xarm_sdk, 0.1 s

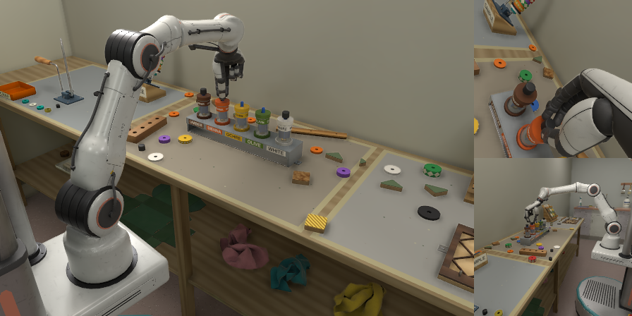R 732 251 981, 0 0 -100, 72 69 0, 12, tips 22 49 176, 35 82 178, 8 82 177, -14 61 80, -32 60 72. Base. Camera -250 -747 1518, 63 59 -50, 69 -73 1
arm.set_servo_cartesian([731.6, 251.1, 981.3, 179.8, 0.1, 133.8])
arm.set_gripper_position(73)
arm.move_thumb(21.5, 49.2, 175.8)
arm.move_index(34.6, 82.2, 178.4)
arm.move_middle(8.3, 82.1, 176.7)
arm.move_ring(-14.4, 61.5, 79.7)
arm.move_little(-31.6, 59.6, 72.1)
base.move(0.0, 0.0, 0.0)

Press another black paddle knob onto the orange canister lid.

arm.set_servo_cartesian([730.9, 250.9, 989.9, 179.9, 0.1, 133.8])
arm.set_gripper_position(0)
arm.move_thumb(25.5, 82.8, 162.2)
arm.move_index(30.2, 62.9, 171.1)
arm.move_middle(7.9, 67.8, 169.7)
arm.move_ring(-14.6, 61.7, 79.5)
arm.move_little(-31.0, 59.6, 71.9)
base.move(-0.1, 0.1, 0.0)
